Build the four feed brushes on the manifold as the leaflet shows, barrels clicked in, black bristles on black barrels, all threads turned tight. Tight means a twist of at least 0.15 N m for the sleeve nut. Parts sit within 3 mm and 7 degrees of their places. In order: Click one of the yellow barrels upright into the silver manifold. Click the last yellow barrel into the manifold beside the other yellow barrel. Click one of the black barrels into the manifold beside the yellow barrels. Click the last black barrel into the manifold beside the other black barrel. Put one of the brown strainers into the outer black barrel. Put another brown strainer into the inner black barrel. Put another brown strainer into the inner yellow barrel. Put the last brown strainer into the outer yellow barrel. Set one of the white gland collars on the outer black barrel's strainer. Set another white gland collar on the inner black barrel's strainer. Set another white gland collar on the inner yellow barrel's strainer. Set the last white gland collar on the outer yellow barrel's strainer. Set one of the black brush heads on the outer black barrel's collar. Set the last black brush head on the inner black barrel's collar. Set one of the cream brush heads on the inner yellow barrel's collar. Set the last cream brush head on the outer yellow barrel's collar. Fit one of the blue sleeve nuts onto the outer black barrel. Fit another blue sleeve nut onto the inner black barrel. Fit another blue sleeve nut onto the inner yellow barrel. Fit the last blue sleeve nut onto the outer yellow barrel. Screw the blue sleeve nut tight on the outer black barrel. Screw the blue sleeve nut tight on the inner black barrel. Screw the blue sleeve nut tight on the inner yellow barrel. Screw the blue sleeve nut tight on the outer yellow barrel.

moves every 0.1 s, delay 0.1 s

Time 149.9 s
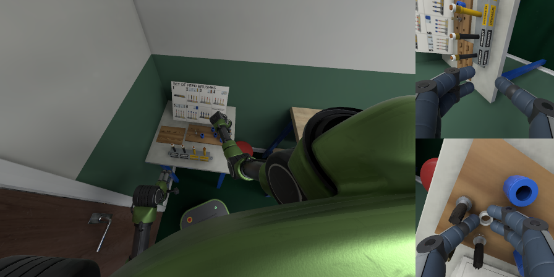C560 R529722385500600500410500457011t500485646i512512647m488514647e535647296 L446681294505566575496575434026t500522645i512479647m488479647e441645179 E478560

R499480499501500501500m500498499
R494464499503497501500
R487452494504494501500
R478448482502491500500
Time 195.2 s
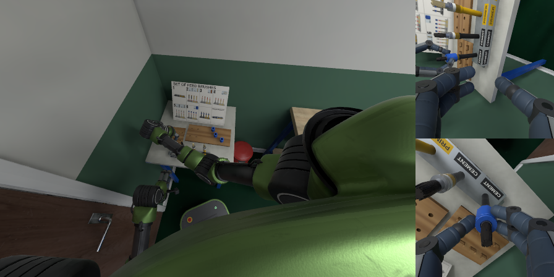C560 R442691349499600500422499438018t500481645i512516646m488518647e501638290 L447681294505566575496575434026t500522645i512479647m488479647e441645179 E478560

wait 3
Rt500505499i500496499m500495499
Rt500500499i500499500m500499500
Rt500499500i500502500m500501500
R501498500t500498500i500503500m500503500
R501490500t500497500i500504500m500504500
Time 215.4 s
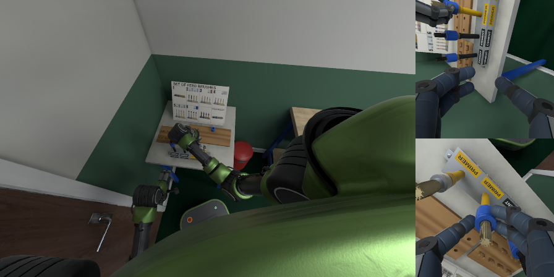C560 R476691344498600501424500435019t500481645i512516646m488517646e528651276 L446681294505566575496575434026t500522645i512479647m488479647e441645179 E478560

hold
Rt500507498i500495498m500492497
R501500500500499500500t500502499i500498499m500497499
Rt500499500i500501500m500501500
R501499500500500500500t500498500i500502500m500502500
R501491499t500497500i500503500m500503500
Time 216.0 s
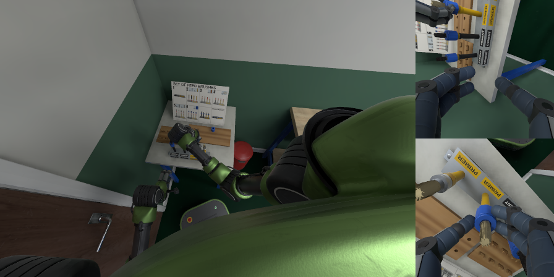C560 R476691344499600501424500435021t500479645i512517646m488518647e527651276 L446681294505566575496575434026t500522645i512479647m488479647e441645179 E478560

R501479499500500500500t500497500i500504500m500503500
R501462500502497502500i500503500
R504452503504493503500i500504500m500503500
R515460518506491503500
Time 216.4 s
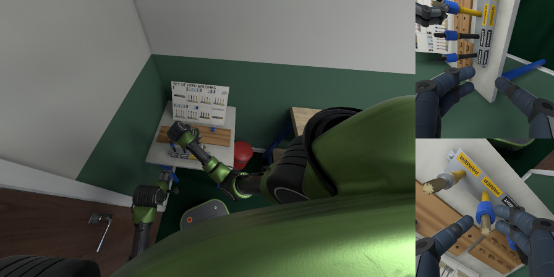C560 R476683344498600502425499434028t500476645i512521646m488521647e527651277 L446681294505566575496575434026t500522645i512479647m488479647e441645179 E478560

R526477535507492501500
R534500549506494499500t500499500
R536518555504496498500
R536530555502497498500
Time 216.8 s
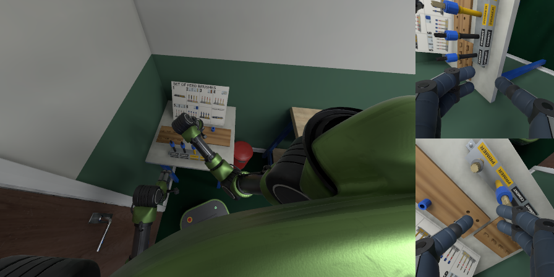C560 R484677356496600508431503428030t500476645i512523646m488523647e529651280 L446681294505566575496575434026t500522645i512479647m488479647e441645179 E478560

R535535555501497498500
R535537554501497498500
R535538553500496498500
R535540552499496497500
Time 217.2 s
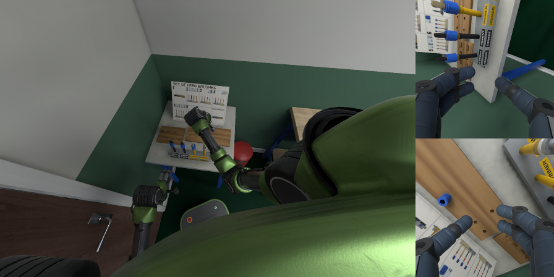C560 R495688374498600509434505425031t500475645i512523646m488523647e530650286 L446681294505566575496575434026t500522645i512479647m488479647e441645178 E478560

R533541550498495497500
R530541545497494498500
R525539537497493498500
R517536525497494499500
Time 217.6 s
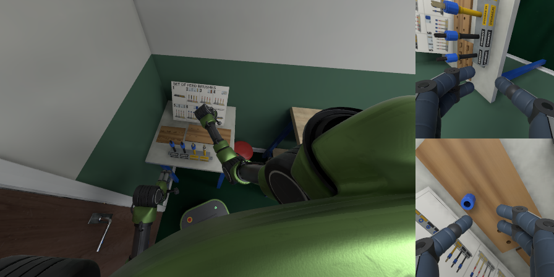C560 R505701390500600505439504421031t500475645i512523646m488523647e530646296 L446681293505566575496575434026t500522645i512479647m488479647e441645178 E478560

R510531514498495499500
R505521506
R502511501499498500500
hold
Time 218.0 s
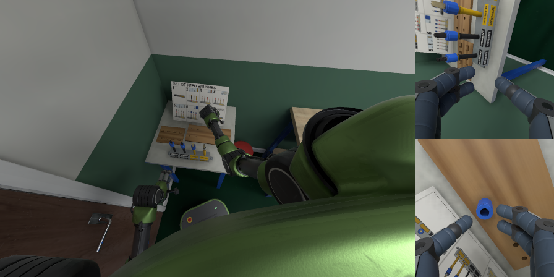C560 R509711395501600502443503418031t500475645i512523646m488523647e529644300 L446681293505566575496575434026t500522645i512479647m488479647e440645178 E478560

hold
hold
R500508500
R499516501
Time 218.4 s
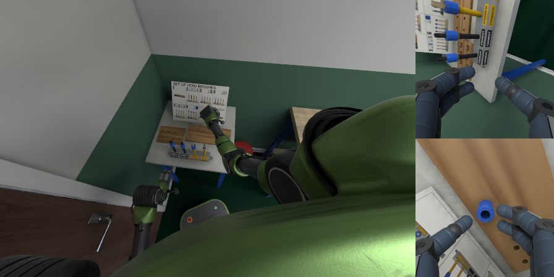C560 R509712396501600502443502418031t500475645i512523646m488523647e529644300 L446681293505566575496575434026t500522645i512479647m488479647e441645178 E478560

R499521501
R500519500
R500513499501500500500
hold
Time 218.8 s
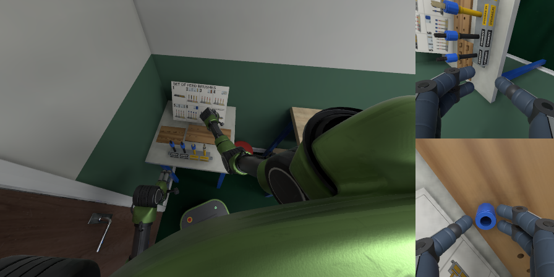C560 R509718396501600502443502418031t500475645i512523646m488523647e529643302 L446681293505566575496575434026t500522645i512479647m488479647e441645178 E478560

hold
hold
hold
Rt500504500i500496500m500495500
hold
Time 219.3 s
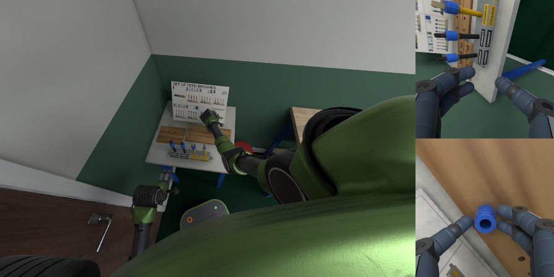C560 R509719396501600502443503418031t500475645i512523646m488523647e529643302 L446681293505566575496575434026t500522645i512479647m488479647e441645178 E478560

Rt500504500i500496500m500495500
R501499499t500504500i500496500m500495500
Rt500504500i500496500m500495500
Rt500499500i500496500m500500499
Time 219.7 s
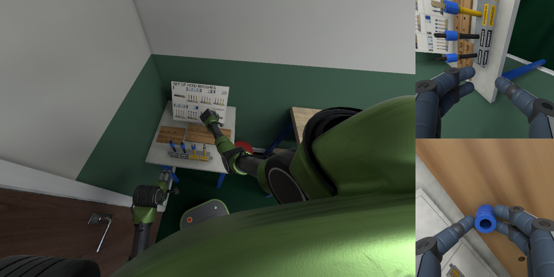C560 R509719396501600502443503418022t500480645i512519646m488518647e529643302 L446681293505566575496575434026t500522645i512479647m488479647e441645178 E478560

Rt500502500i500499500m500497499
Rt500506498i500497499m500494498
Rt500511497i500495498m500492498
Rt500508497i500496498m500494498
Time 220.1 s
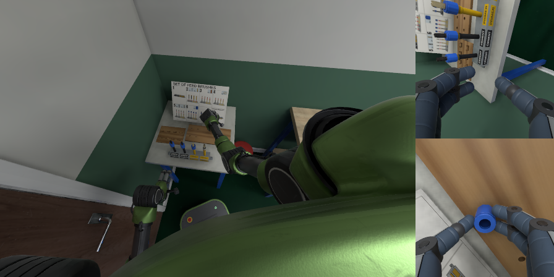C560 R509719396501600502443503418020t500480645i512517647m488517647e529643302 L446681293505566575496575434026t500522645i512479647m488479647e441645178 E478560

R500495499i500495498m500493498
R500487499
R499474496500498500500
R498462491499494501500
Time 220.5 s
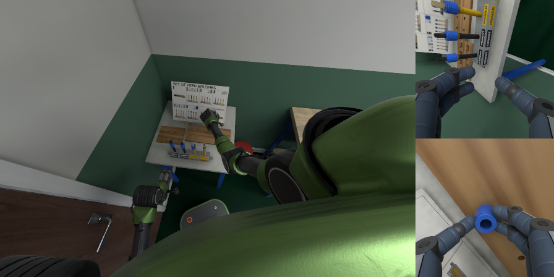C560 R509717396501600502443503418019t500481645i512517646m488518647e529644301 L446681293505566575496575434026t500522645i512479647m488479647e441645178 E478560

R495454480498490501500
R491451468498486501500
R488451458498483500500t500508497i500493498m500491497
R486452452499482500500t500509497
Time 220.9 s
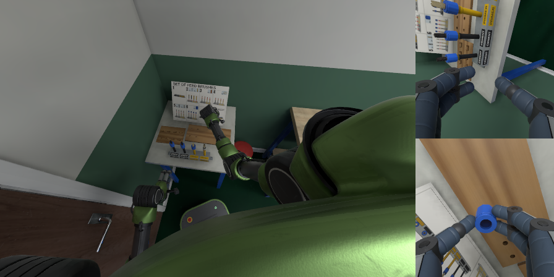C560 R506700387500600501455501410019t500481645i512517646m488518647e532648291 L446681293505566575496575434026t500522645i512479647m488479647e440645178 E478560

R485454449499481500500t500510497i500492498m500490497
R485455447499481500500
R485456447500480500500
R485456447500480500500
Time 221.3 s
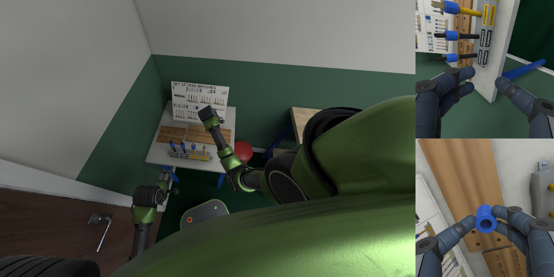C560 R502687373500600501473501404019t500481645i512517646m488517647e535652279 L446681294505566575496575434026t500522645i512479647m488479647e441645179 E478560

R486458446501480500500
R486461446501479500500
R486468447501480500500
R486479450500480500500
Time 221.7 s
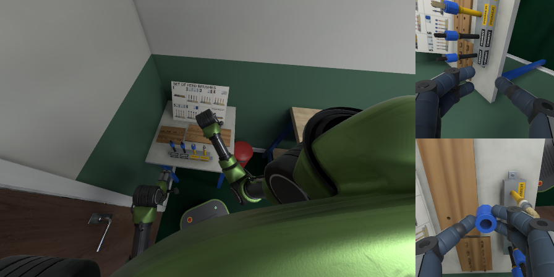C560 R497674356500600502496502400019t500481645i512517646m488517647e539654269 L446681294505566575496575434026t500522645i512479647m488479647e441645179 E478560

R489492458500483500500
R492505470500486500500
R496510482500490501500
R498508491
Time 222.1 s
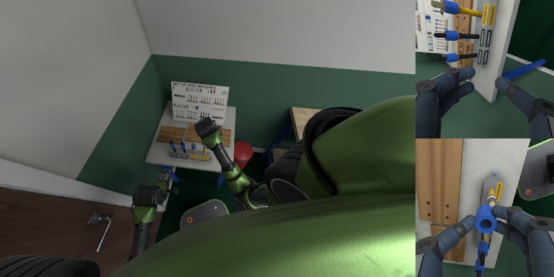C560 R493671344500600503514503401019t500481645i512517646m488517647e544654263 L446681294505566575496575434026t500522645i512479647m488479647e441645179 E478560

hold
R500502499499499500500
hold
R500500499
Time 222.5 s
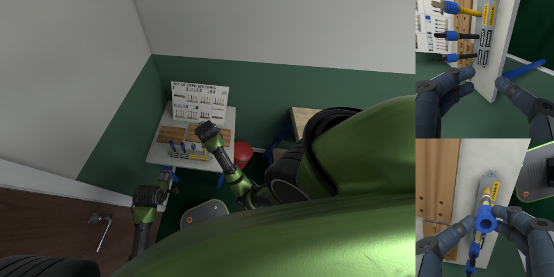C560 R493673342499600503518503402019t500481645i512517646m488517647e544654262 L446681294505566575496575434026t500522645i512479647m488479647e441645179 E478560

R500501499
R501507500499500501500
R502515502498500501500
R502522501
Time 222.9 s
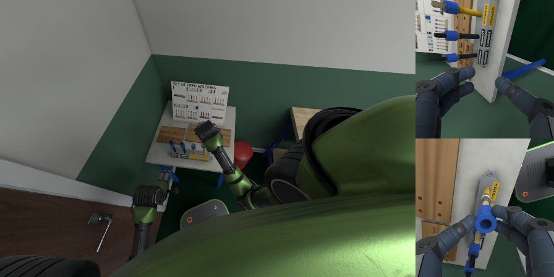C560 R493674342499600502518502402019t500481645i512517646m488517647e545654261 L446681294505566575496575434026t500522645i512479647m488479647e441645179 E478560

R501527500
R501529499499500500500
R501530499
R501527499
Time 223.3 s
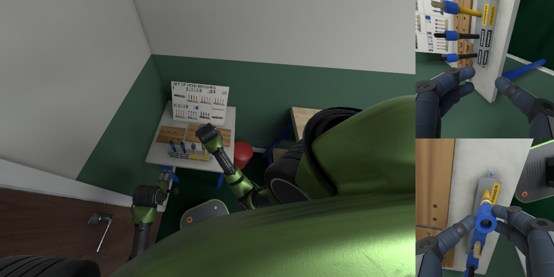C560 R493683343499600500518500402019t500481645i512517646m488517647e546654259 L446681294505566575496575434026t500522645i512479647m488479647e441645179 E478560

R500523499
R500516499
hold
hold
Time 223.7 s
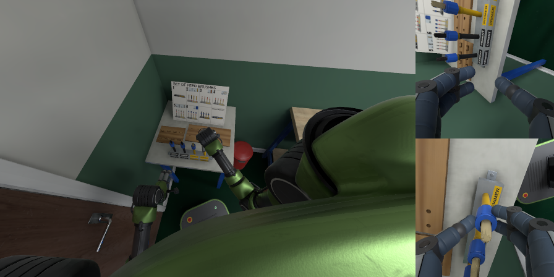C560 R493690343499600499518500402019t500481645i512517647m488517647e547654258 L446681294505566575496575434026t500522645i512479647m488479647e441645179 E478560

hold
hold
R501499499501506500500
R501500499501513500500
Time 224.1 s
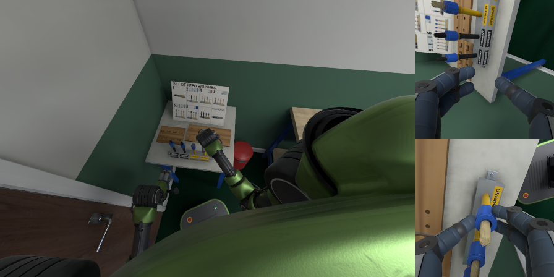C560 R493691343499600500517500401019t500481645i512517647m488517647e547654258 L446681294505566575496575434026t500522645i512479647m488479647e441645179 E478560

R501500499501524500500
R501500499501534500500
R501500498501541499500t500509497i500492497
R500500498501544499500
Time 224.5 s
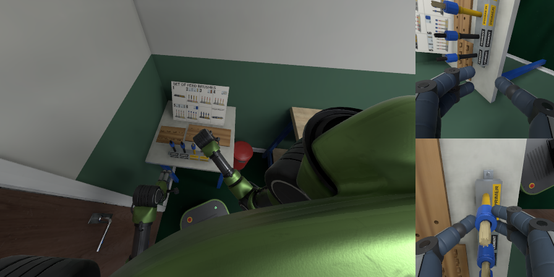C560 R493691342499600501484501401019t500481645i512517647m488517647e545654260 L446681294505566575496575434026t500522645i512479647m488479647e441645179 E478560

R500500498501545499500
R500500499501545500500
R501499499500541500500
R501499500500535500500
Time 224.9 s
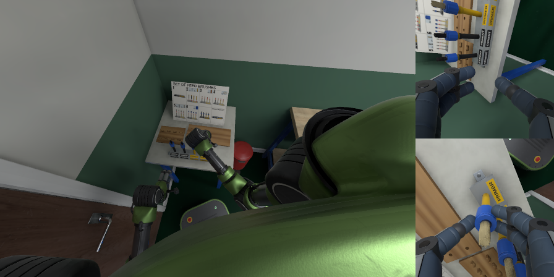C560 R493691342500600502438501421019t500481645i512517646m488517647e540654266 L446681294505566575496575434026t500522645i512479647m488479647e441645179 E478560

R501500500500523500500t500508497i500493497m500492497
Rt500506499i500494498m500493498
hold
Rt500506498
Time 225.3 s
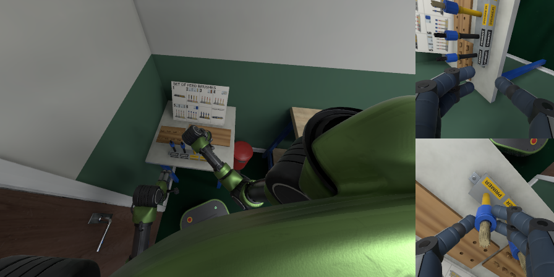C560 R493691342500600502424501435019t500481645i512517646m488517647e538654268 L446681294505566575496575434026t500522645i512479647m488479647e441645179 E478560

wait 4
R501500499
hold
hold
Rt500503499i500497499m500497499
Rt500500501i500499500m500499500
Rt500499500i500502500m500502500
R501499499t500497500i500503500m500503500
R501491499t500496500i500504500m500504500
R501479499t500497500
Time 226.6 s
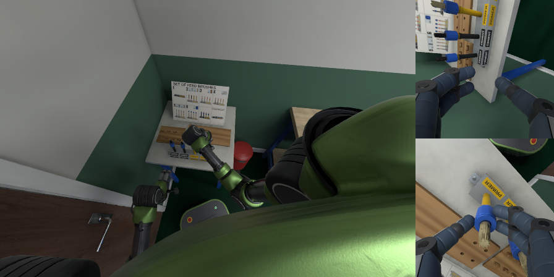C560 R494690342500600502424501435025t500477645i512520646m488520647e538654268 L446681294505566575496575434026t500522645i512479647m488479647e441645179 E478560

R501462499501499501500t500499500i500503500m500504500
R504451500503499502500
R519452508509500505500i500502500m500501500
R536460516514502507500t500499500
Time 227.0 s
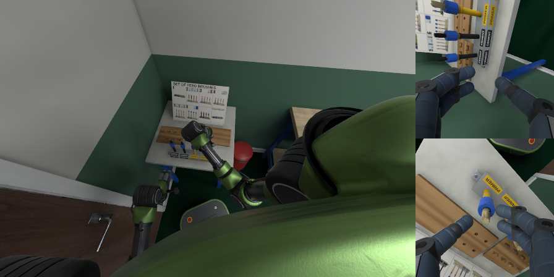C560 R495677343498600505424502435030t500476645i512523646m488524647e537653269 L446681294505566575496575434026t500522645i512479647m488479647e441645179 E478560

R547471522516504507500
R549479523516505505500
R542485520514505503500
R532490516512504501500
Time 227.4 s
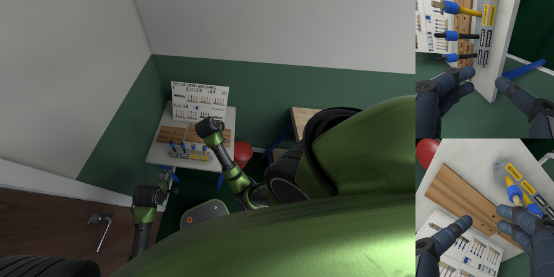C560 R509669351492597523421507439031t500475645i512523646m488523647e543654263 L446681294505566575496575434026t500522645i512479647m488479647e440645179 E478560

R520494510
R510497505504502500500
hold
R501499500
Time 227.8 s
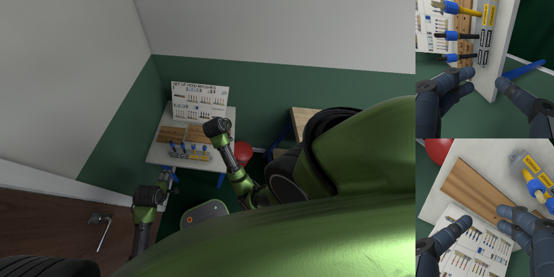C560 R515667354492595529419511442031t500475645i512523646m488523647e545654261 L446681294505566575496575434026t500522645i512479647m488479647e441645179 E478560

hold
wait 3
R499499499
hold
hold
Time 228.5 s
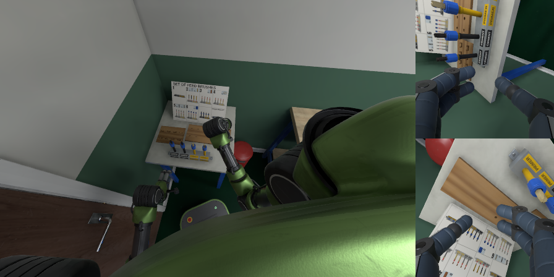C560 R514667354492595529419511442031t500475645i512523646m488523647e545654261 L446681294505566575496575434026t500522645i512479647m488479647e441645179 E478560

hold
hold
R501495499e500495499 L500494499e500495500
R501486499e500487499 L500486499e500487500
R501478499e500479500 L500478499e500479500
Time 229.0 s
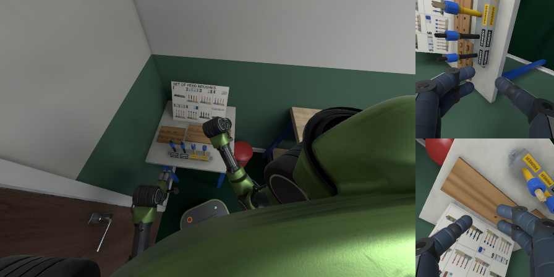C560 R514667353492595529419511442031t500475645i512523646m488523647e545654261 L446681294505566575496575434026t500522645i512479647m488479647e441645179 E478560

R500474499e500475500 L501475499e500475500
R500477499e500476499 L501477499e500476500
R500485499e501483499 L501485499e500483500
hold
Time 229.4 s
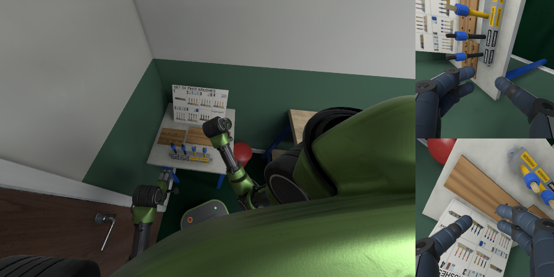C560 R514667354492595529419511442031t500475645i512523646m488523647e545654261 L446681294505566575496575434026t500522645i512479647m488479647e441645179 E478560

hold
hold
hold
R495501497502495497500t500501500i500499500m500498499 L500498504501494497500t500507500i500493500m500493500
R489504494504489494500t500505499i500497500m500495499 L499497510502488494500t500515500i500484500m500484500
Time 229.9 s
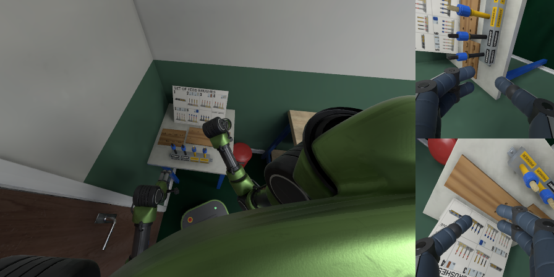C560 R514668353492595529420512441031t500475645i512523646m488523647e545654260 L446681294504566575498575434028t500524645i512478647m488478647e440645179 E478560

R480509489507480490500t500502500i500499500m500498500 L498496518502478489500t500522500i500477500m500477500
R473513485509473486500t500505499i500496499m500495499 L497496525502471485500t500526500i500474500m500474500
R466517482511467483500t500500501i500499500m500501500 L497496533502464480500t500523500i500476500m500476500
R462518480513464481500m500501500 L497497538501461478500t500515500
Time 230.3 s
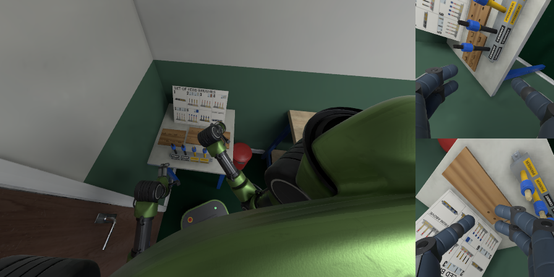C560 R506671350497593536441528424023t500480645i512520646m488519646e550654255 L445680302492565576528575439085t500552646i512450647m488450647e441648186 E478560

R460520478514462481500 L496498542499459476500
R460520478515461481500t500499500 L495500544497459475500
R460521478515461480500 L493503546495459474500
R461521478515461480500 L491506546494459475500
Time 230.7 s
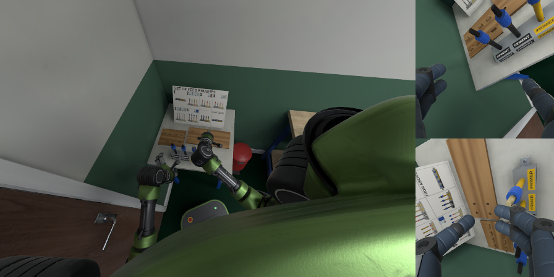C560 R493678343499586551486550415026t500478646i512521646m488521646e560652250 L443680316477571566571559461099t500559646i512442647m488442647e442653202 E478560

R461523478516462479500 L487509547492458476500
R461525478516462479500 L485512546490458476500
R461528479517463477500 L484513545488459476500
R462532481517465476500 L486514543486460476500
